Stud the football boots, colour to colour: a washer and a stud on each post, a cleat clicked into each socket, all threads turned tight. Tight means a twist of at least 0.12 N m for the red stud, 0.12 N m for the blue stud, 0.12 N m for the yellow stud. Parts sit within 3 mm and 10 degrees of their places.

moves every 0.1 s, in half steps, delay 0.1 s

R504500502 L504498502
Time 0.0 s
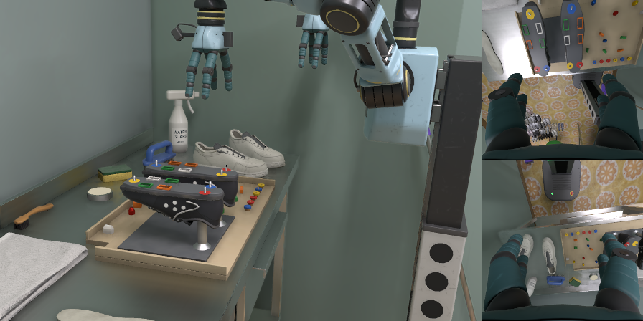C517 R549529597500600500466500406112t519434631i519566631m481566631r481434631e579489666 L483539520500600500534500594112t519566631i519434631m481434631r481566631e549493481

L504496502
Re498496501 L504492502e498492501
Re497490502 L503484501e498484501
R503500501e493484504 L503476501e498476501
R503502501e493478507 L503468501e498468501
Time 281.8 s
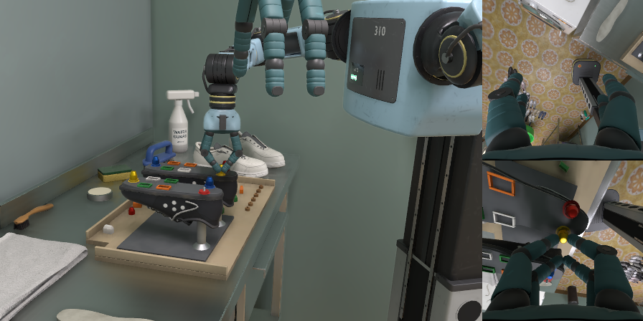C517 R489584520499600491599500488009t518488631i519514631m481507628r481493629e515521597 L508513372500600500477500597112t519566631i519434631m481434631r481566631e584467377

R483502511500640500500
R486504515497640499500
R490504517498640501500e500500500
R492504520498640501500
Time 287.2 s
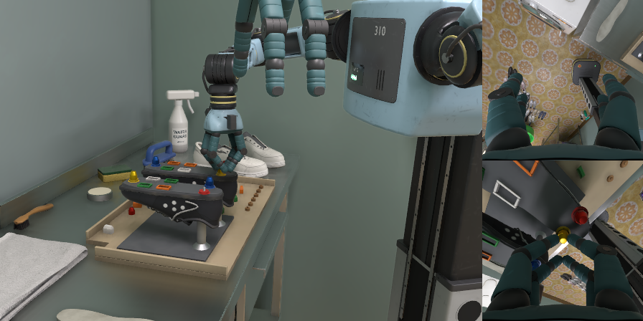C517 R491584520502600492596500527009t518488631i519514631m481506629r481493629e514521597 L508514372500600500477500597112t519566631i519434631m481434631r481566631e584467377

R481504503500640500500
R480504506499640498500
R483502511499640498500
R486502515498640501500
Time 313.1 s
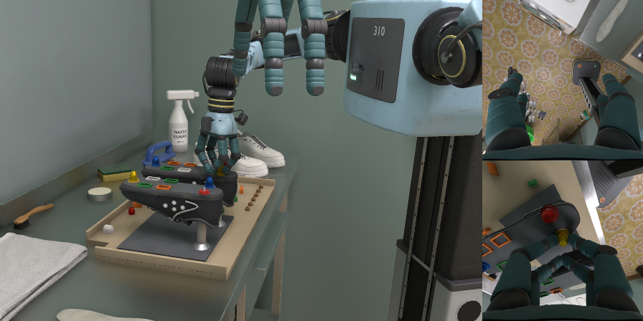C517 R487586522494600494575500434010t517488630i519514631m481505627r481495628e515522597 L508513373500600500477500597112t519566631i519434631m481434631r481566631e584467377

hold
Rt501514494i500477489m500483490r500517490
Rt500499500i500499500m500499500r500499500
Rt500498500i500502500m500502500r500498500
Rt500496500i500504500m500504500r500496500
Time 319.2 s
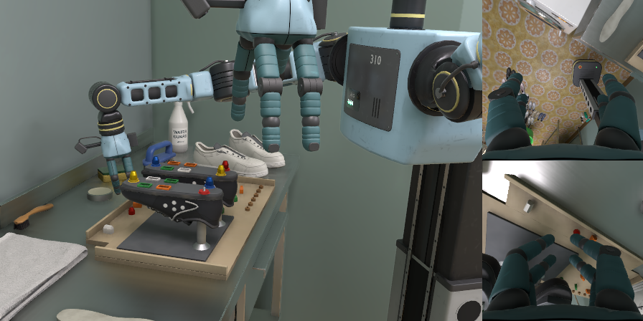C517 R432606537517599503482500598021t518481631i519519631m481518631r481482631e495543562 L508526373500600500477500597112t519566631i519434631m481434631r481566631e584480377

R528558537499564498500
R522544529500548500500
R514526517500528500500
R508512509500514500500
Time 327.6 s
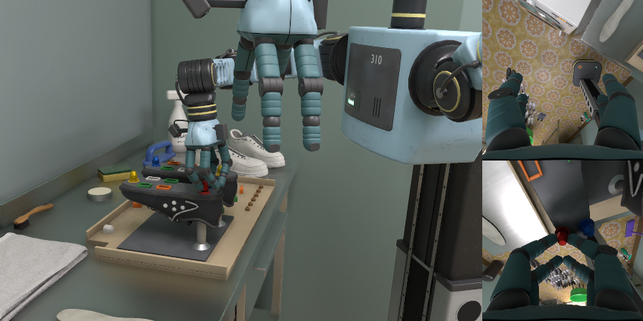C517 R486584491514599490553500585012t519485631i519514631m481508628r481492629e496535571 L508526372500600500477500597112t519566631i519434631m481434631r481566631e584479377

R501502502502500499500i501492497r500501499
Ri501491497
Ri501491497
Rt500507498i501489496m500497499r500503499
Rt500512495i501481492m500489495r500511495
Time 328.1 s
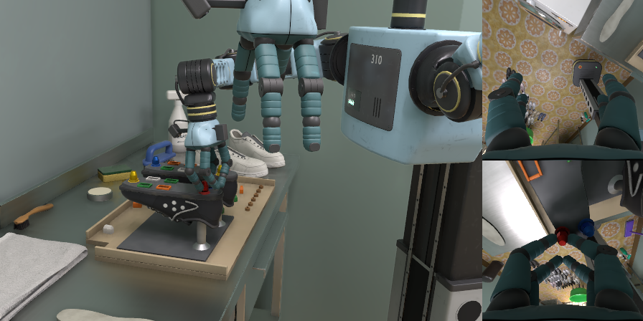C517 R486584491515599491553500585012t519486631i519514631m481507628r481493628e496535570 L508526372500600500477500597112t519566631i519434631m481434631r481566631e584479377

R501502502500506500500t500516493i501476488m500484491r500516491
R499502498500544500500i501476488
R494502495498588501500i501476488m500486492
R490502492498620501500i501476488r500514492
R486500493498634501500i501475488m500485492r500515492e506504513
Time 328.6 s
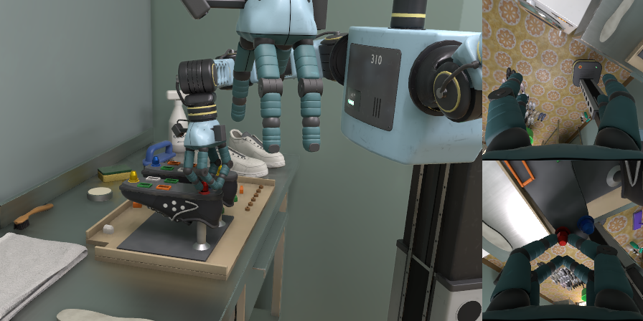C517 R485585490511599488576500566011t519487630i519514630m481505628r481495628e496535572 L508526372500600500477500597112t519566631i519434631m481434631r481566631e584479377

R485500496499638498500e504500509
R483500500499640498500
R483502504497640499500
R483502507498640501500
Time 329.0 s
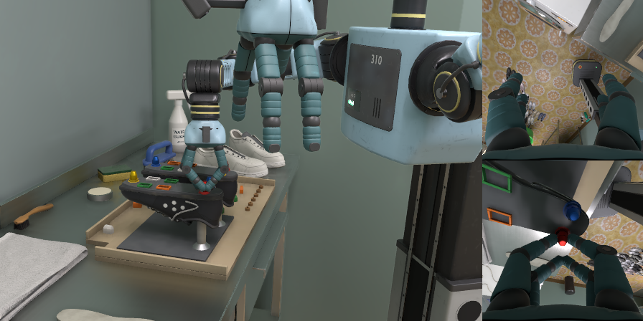C517 R482585489499599483600500493011t519487630i519514631m481505628r481495628e497536573 L508526372500600500477500597112t519566631i519434631m481434631r481566631e584480377

R485502510498640501500
R487500513500640500500
R488500515500640500500
R492502517500632500500e494506480
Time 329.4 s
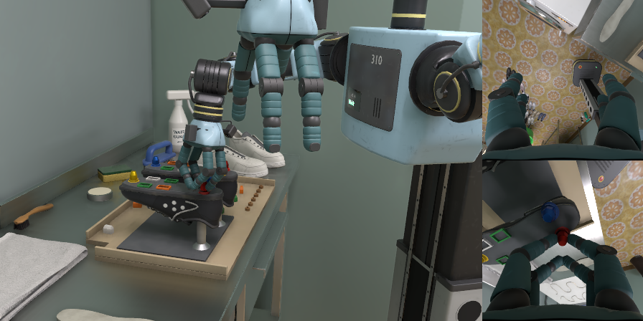C517 R479585490487599489564500423011t519487630i519514631m481505628r481495628e497537572 L508526372500600500477500597112t519566631i519434631m481434631r481566631e584480377

R495502513499596503500
hold
hold
R501500502500506500500
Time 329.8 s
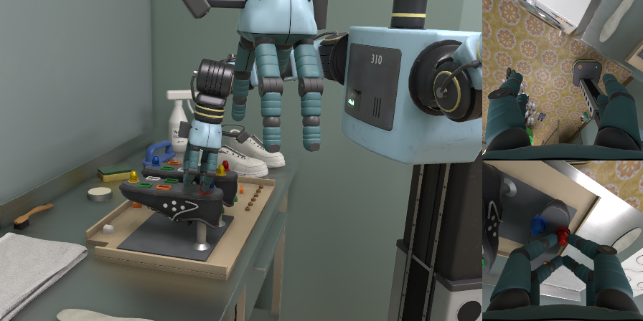C517 R478585492483598497518500402011t519487630i519514631m481505628r481495628e496538570 L508526372500600500477500597112t519566631i519434631m481434631r481566631e584479377

hold
Ri501476488m500486492r500514492
R501500502t500508497i500488495m500493496r500507496
R502500503t499500500i500500501m500499500r500501500
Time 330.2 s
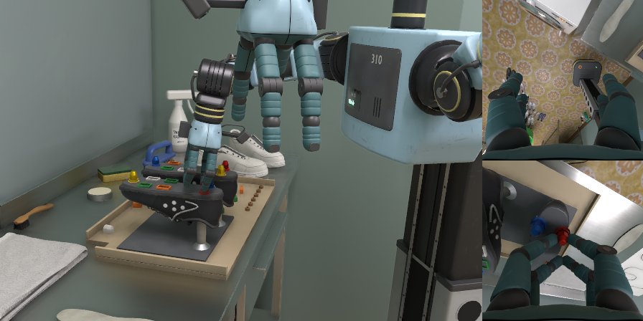C517 R478585492483599497517500401011t519486630i519514631m481506628r481494628e496538570 L508526372500600500477500597112t519566631i519434631m481434631r481566631e584479377

R506500501500476500500t500498500i500502500m500502500r500498500
R507500496501438497500t500497500i500503500m500503500r500497500
R508498490501402497500
R509498489501382497500
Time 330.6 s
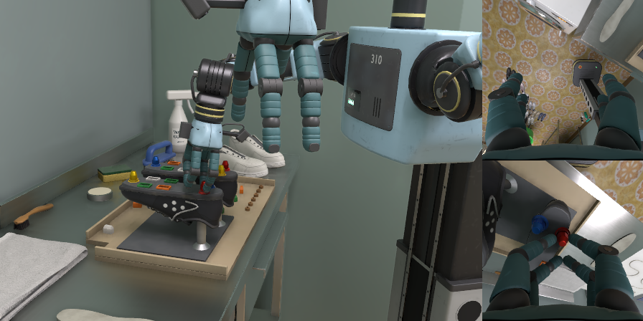C517 R479585491486599493544500410017t519483631i519517631m481508628r481492628e496537571 L508526372500600500477500597112t519566631i519434631m481434631r481566631e584479377

R512496489502374496500m500503501r500497501
R515496490503372498500m500506502r500494502
R517496493503370498500m500507502r500493502
R518496495504370499500m500506502r500494502
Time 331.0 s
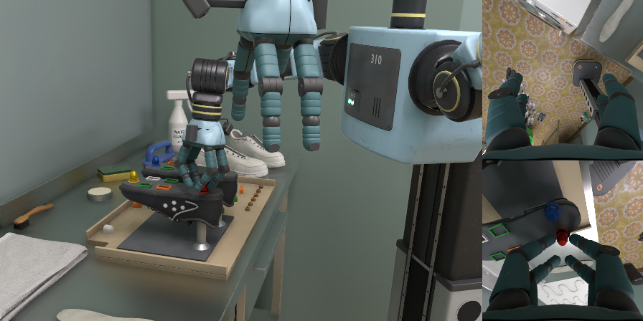C517 R481584489495599488593500462018t519483631i519517631m481513630r481487629e496536571 L508526372500600500477500597112t519566631i519434631m481434631r481566631e584479377

R519498499503370501500t500499500m500504501r500496501e494488492
R520498501503370501500i500501500m500503501r500497501e493486490
R519496506503372501500
R518496509504372502500
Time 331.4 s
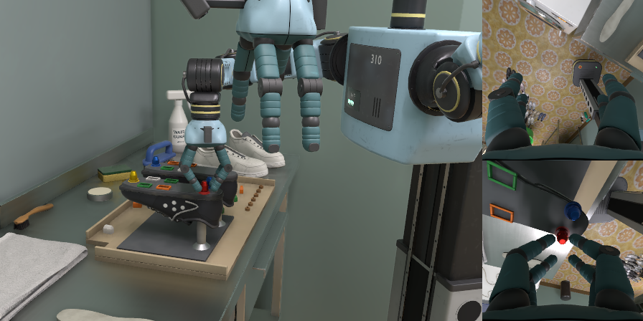C517 R484584489504599490593500536020t519482631i519518631m481517631r481483631e496534570 L508526372500600500477500597112t519566631i519434631m481434631r481566631e584479377

R518496512504372502500
R516498516502370503500
R512498514501392502500
R507498510501432502500
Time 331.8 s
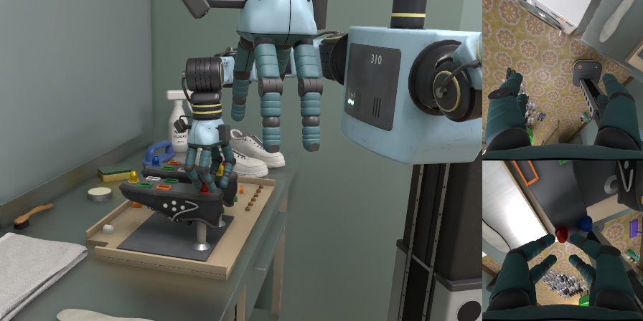C517 R487583491508600496547500588020t519482631i519518631m481518631r481482631e495533569 L508526372500600500477500597112t519566631i519434631m481434631r481566631e584479377

hold
hold
R502500503
hold
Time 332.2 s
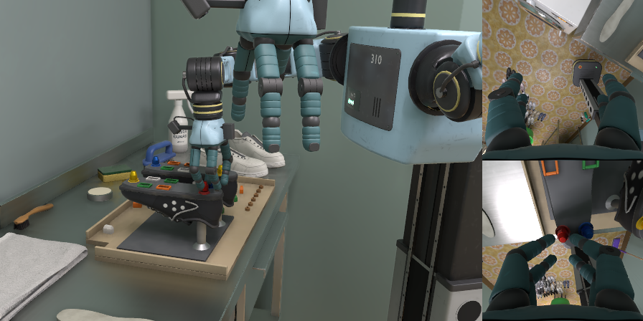C517 R487583492508600497534500594020t519482631i519518631m481518631r481482631e495533569 L508526372500600500477500597112t519566631i519434631m481434631r481566631e584479377

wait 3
R502500503
hold
hold
Rt500504500i500495500m500495500r500504500
R499498503
Rt500504500i500495500r500505500
Rt500504500i500496500m500497500r500504500
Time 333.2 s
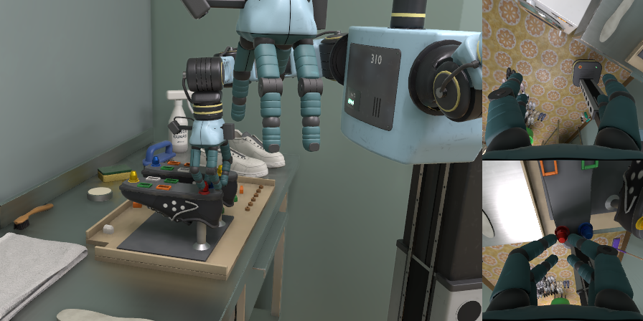C517 R487583492508600497534500594013t519485631i519514631m481514631r481486631e495533569 L508526372500600500477500597112t519566631i519434631m481434631r481566631e584479377

R501502502t500504498i500492497m500493497r500507497
R500504500500508500500t500506498i500491496m500491497r500508497
R498504497500542500500i500491496
R494502492500582500500e499498498
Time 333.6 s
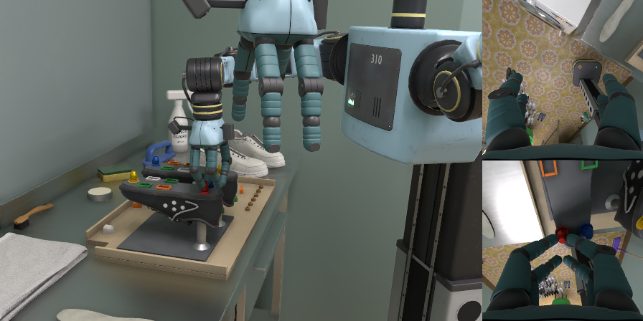C517 R487584491508600497541500591009t518487630i519513630m481507629r481493629e495533569 L508526372500600500477500597112t519566631i519434631m481434631r481566631e584479377

R490502490500612500500
R486502490498626501500
R484502491498630501500
R482502495498632501500
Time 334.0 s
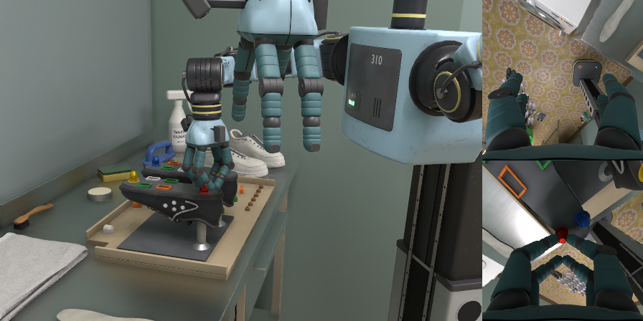C517 R485584489504600493589500547009t518487630i519513630m481506629r481493629e495534569 L508526372500600500477500597112t519566631i519434631m481434631r481566631e584479377

R482502498500632500500
R481502503499632498500
R481502508498632501500
R483502511498632501500e501502502
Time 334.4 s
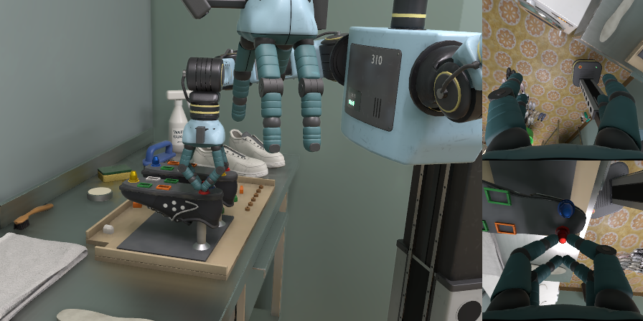C517 R481584489498600492596500473009t518487630i519513630m481506629r481493629e495535569 L508526372500600500477500597112t519566631i519434631m481434631r481566631e584479377

R485502513498632501500i500491497
R487502516500630500500
R489502520500630500500
R493502522500632500500
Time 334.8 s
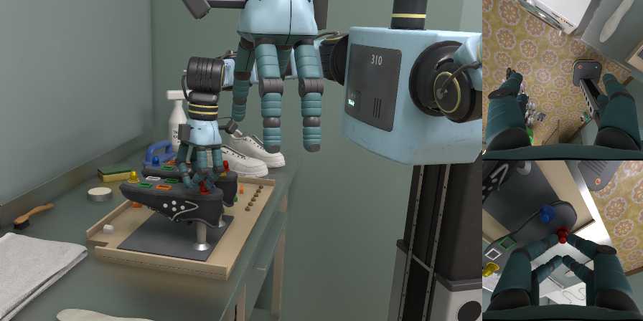C517 R479584491493600496552500415009t518487630i519513630m481506629r481493629e495536569 L508526372500600500477500597112t519566631i519434631m481434631r481566631e584480377

R496502522498632501500
R501502523498632501500
R503502522501632502500e501508497
R507502522501632502500e500508493
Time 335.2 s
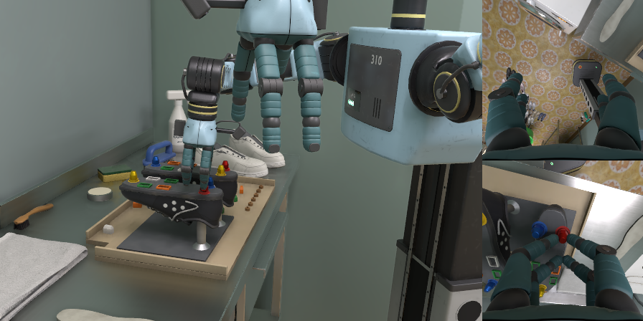C517 R478584494492600501479500402009t518488630i519513631m481506629r481493629e496538569 L508526372500600500477500597112t519566631i519434631m481434631r481566631e584480377

R511502519500632500500e501510494
R512502518500624500500e502512496
R512502514500590500500
hold
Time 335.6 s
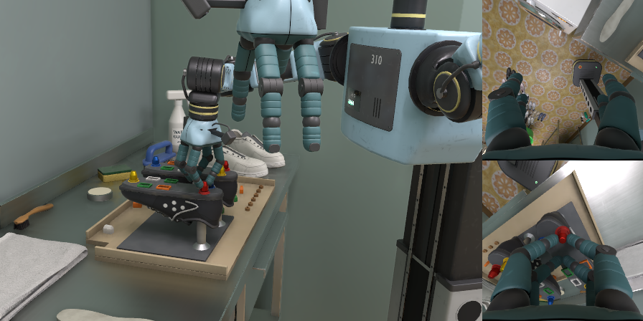C517 R480584497495600507422500438009t518487630i519513631m481506629r481493629e496539568 L508526372500600500477500597112t519566631i519434631m481434631r481566631e584479377

hold
hold
hold
hold
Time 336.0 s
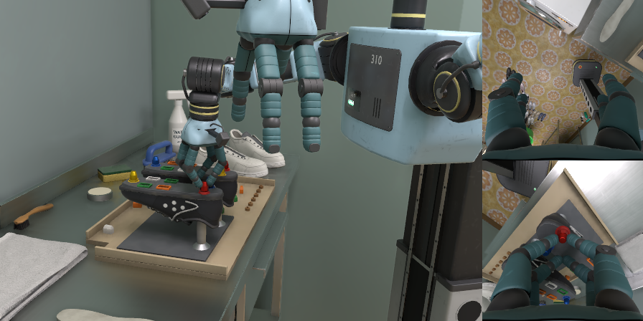C517 R480584497495600507417500444009t518487630i519513631m481506629r481493629e496539568 L508526372500600500477500597112t519566631i519434631m481434631r481566631e584479377

Rt500502500i500496499m500499500r500501500
R504500502500492500500t500499500i500499500m500501500r500501500
R499500498500458500500t500498500i500502500m500502500r500498500
R496500493500418500500t500496500i500504500m500504500r500496500
R493500490500388500500
R494498487500376500500
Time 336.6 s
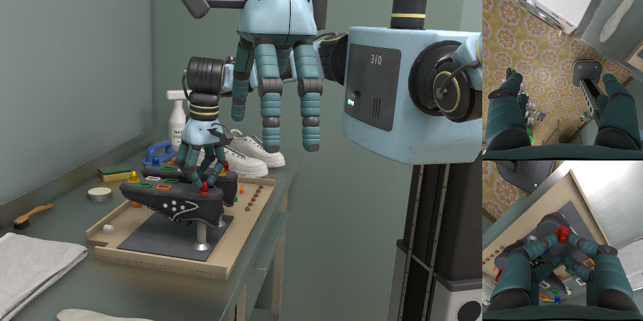C517 R479584496494600505436500423016t518484631i519516631m481509629r481490629e496539568 L508526372500600500477500597112t519566631i519434631m481434631r481566631e584479377

R496498483500372500500
R499498484500370500500m500504501r500497501
R503500483498370501500m500505501r500495501e498484504
R506498484498370501500t500499500m500506501r500495501
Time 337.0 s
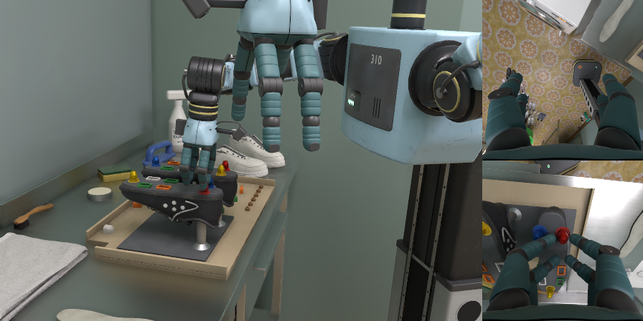C517 R478584493492600500504500400018t518483631i519518631m481512630r481488630e495537569 L508526372500600500477500597112t519566631i519434631m481434631r481566631e584479377

R509498484498370501500r500496501
R513498487500370500500m500503501r500497501
R514498488500370500500
R516498492500370500500
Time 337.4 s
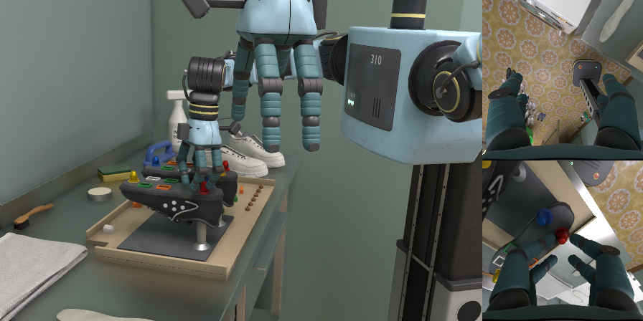C517 R480584490494600494571500430019t518482631i519518631m481517631r481483631e495535569 L508526372500600500477500597112t519566631i519434631m481434631r481566631e584479377

R518498495498370501500
R521500498498370501500
R521500503500370500500e497488499
R521500505500370500500
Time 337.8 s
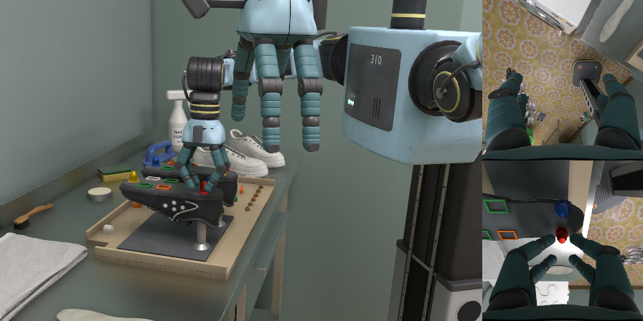C517 R483584489500600491600500498019t518482631i519518631m481518631r481482631e495535569 L508526372500600500477500597112t519566631i519434631m481434631r481566631e584480377

R520498508500370500500
R518498509500370500500
R516498513500370500500
R513500515500376500500
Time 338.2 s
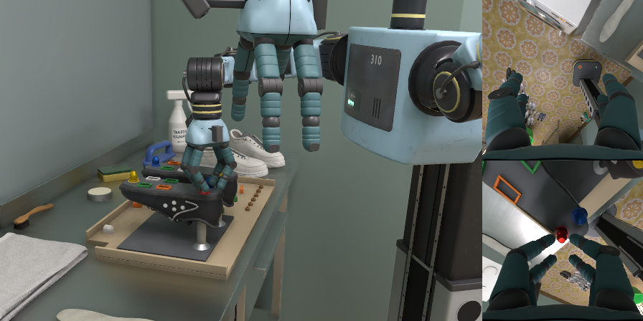C517 R486583490506600494575500567019t518482631i519518631m481518631r481482631e495533569 L508526372500600500477500597112t519566631i519434631m481434631r481566631e584480377

R509500513500410500500
hold
hold
hold
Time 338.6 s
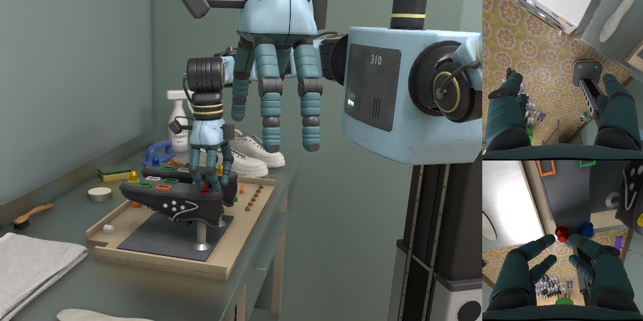C517 R487584491508600497535500594019t518482631i519518631m481518631r481482631e495533569 L508526372500600500477500597112t519566631i519434631m481434631r481566631e584480377

hold
hold
Rt500504500i500495500m500495500r500504500
R499498503497500499500
Rt500504500i500495500m500495500r500505500
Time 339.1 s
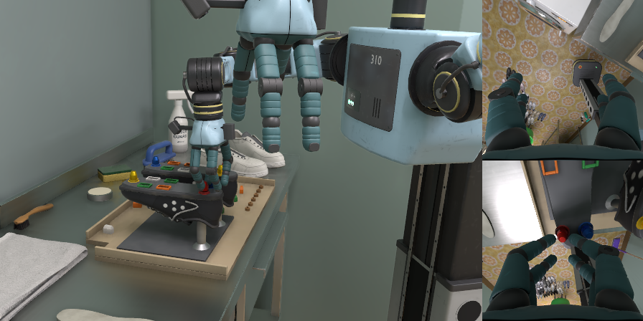C517 R487583492508600497535500594014t518485631i519515631m481515631r481485631e495533569 L508526372500600500477500597112t519566631i519434631m481434631r481566631e584480377

Rt501500500i500499500m500499500r500501500
R501502502500500500500t500504498i500492497m500493497r500507497
R500504500500508500500t500506498i500491496m500492497r500508497
R498504497500542500500i500491497
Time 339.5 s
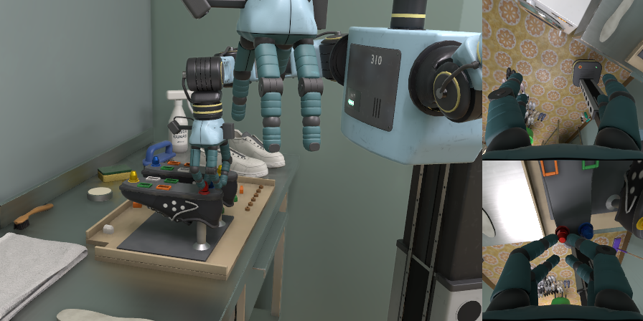C517 R487584492508600497535500594009t519487630i519513631m481509629r481491629e495533569 L508526372500600500477500597112t519566631i519434631m481434631r481566631e584480377

R494502492500582500500t500504499
R490502490500612500500e500500500
R486502490500626500500
R484502491500630500500
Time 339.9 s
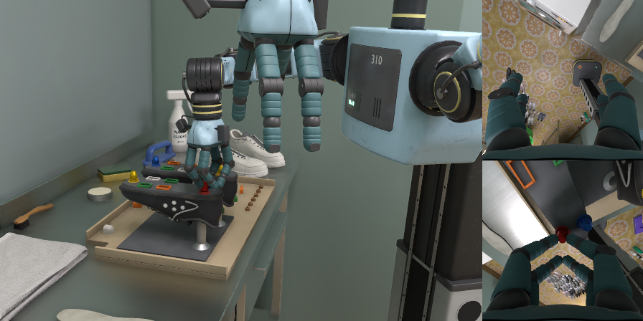C517 R485584490505600493578500562009t518487630i519513631m481507629r481493629e495534569 L508526372500600500477500597112t519566631i519434631m481434631r481566631e584480377

R482502495500630500500
R482502498500632500500
R481502503497632499500
R480502506498632501500
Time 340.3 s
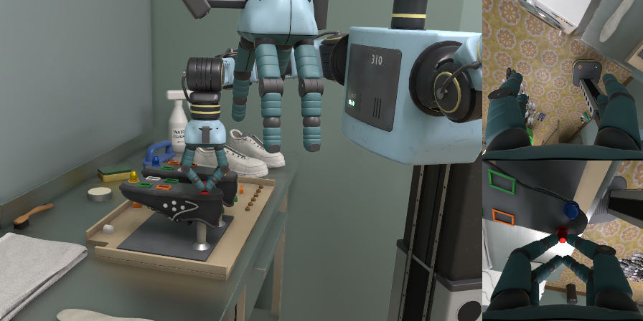C517 R482584489499600492600500492009t518487630i519513631m481507629r481493629e495535569 L508526372500600500477500597112t519566631i519434631m481434631r481566631e584480377

R482502510500632500500e501504502
R485502513500632500500e500502500
R487502516500632500500e500502500
R489502520498632501500
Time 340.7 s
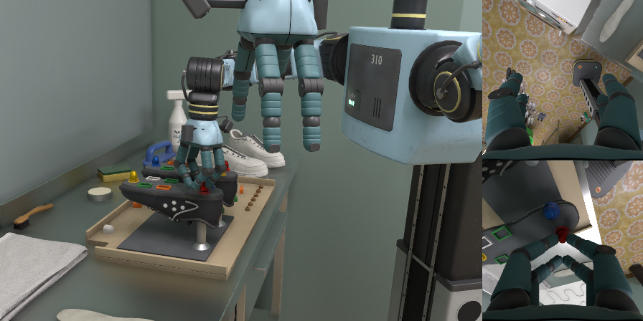C517 R479584490494600494567500426009t518487630i519512631m481507629r481493629e495535569 L508526372500600500477500597112t519566631i519434631m481434631r481566631e584480377

R493502522498632501500
R496502522500632500500
R500502522500632500500
R503502522500630500500
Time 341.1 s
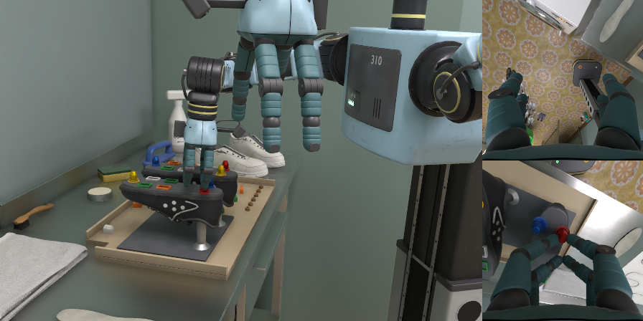C517 R478584493492600500498500400009t518487630i519512631m481507629r481493629e495537569 L508526372500600500477500597112t519566631i519434631m481434631r481566631e584480377

R507502522500630500500
R512502521500632500500e502510496
R514502517500626500500e501508494
R512502514501590502500
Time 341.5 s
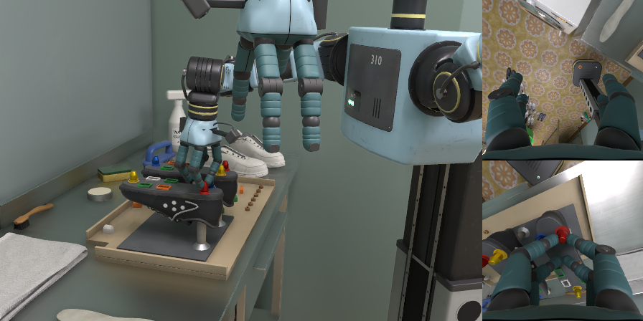C517 R479584496494600505431500428009t518487630i519512631m481507629r481493629e496539568 L508526372500600500477500597112t519566631i519434631m481434631r481566631e584479377

hold
hold
R502502503502506499500
hold
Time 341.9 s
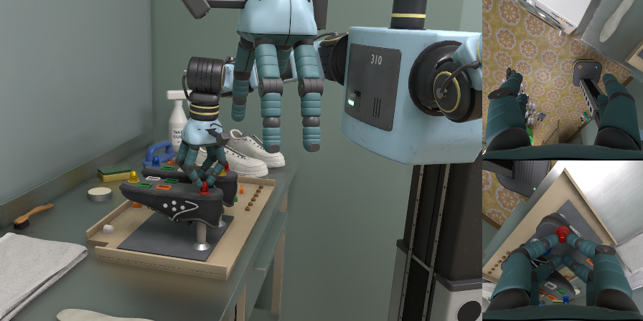C517 R480584497495600507417500444009t518487630i519512631m481507629r481493629e496539568 L508526372500600500477500597112t519566631i519434631m481434631r481566631e584479377

R502502503
hold
Rt500502500i499496499m500499500r500501500
R504500502t500499500i500499500m500499500r500499500
R503500501500476500500t500498500i500502500m500502500r500498500
R498500497498436501500t500496500i500504500m500504500r500496500
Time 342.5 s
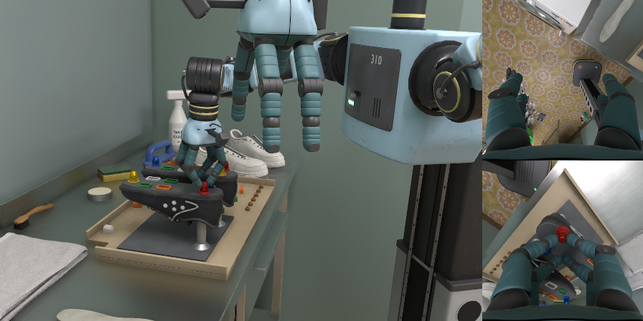C517 R480584497496600507417500444010t518487630i519513631m481507629r481492629e496539568 L508526372500600500477500597112t519566631i519434631m481434631r481566631e584480377

R494500492498400501500
R494498487500380500500t500499500
R494498485500374500500
R496498483500372500500m500502500r500498500
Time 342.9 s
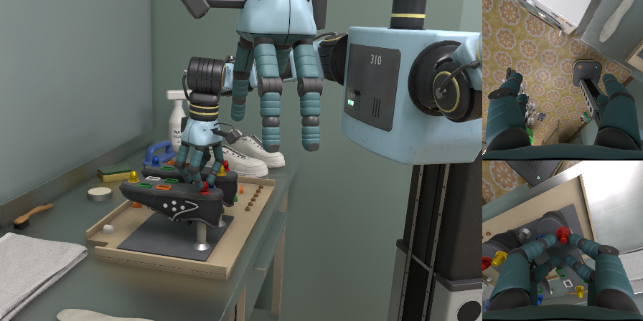C517 R479584495493600503459500409017t518484631i519517631m481511629r481489629e496538568 L508526372500600500477500597112t519566631i519434631m481434631r481566631e584480377

R500500483498370501500t500499500i500501500m500505501r500496501e498486504
R503500483498370501500m500506502r500495502
R507498486498370501500
R510498486498370501500t500499500m500503501r500497501
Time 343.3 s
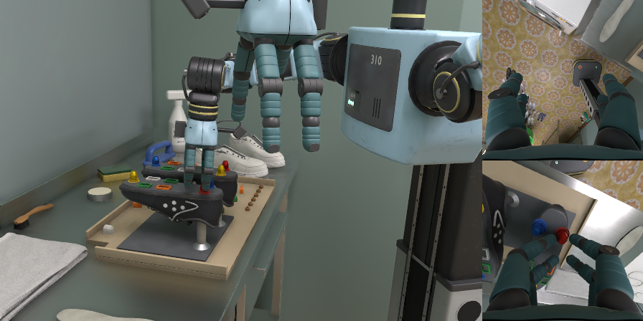C517 R479584492492600497532500405018t518483631i519518631m481515630r481485630e495536569 L508526372500600500477500597112t519566631i519434631m481434631r481566631e584480377

R514498488500370500500
R517498489499370503500
R519498492498370501500m500501500r500499500
R519500497498370501500e499492498
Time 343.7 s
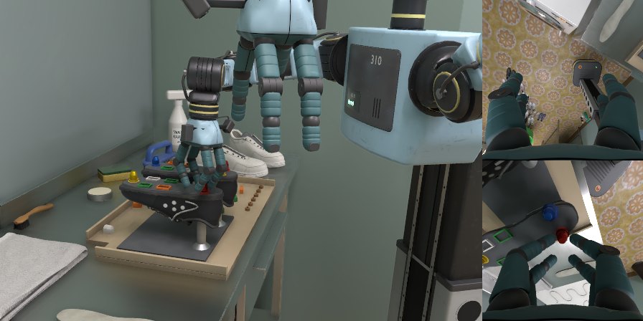C517 R481584489496600492588500453019t518482631i519518631m481517631r481483631e495535569 L508526372500600500477500597112t519566631i519434631m481434631r481566631e584480377

R520500501500370500500e497486499
R521500503500370500500e497488499
R521500505500370500500
R518498509498370501500
